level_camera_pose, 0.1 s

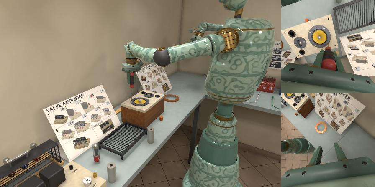R 447 342 1750, -41 89 -18, -39 1 92, 40. L -57 441 1217, -1 100 0, -87 0 -49, 29. Base. Camera 735, 0 40 92, 100 0 0
R612585687459589482461501592040 L486610554499600500413500451029 B500500500

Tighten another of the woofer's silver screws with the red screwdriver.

L486611554499600500400499500000
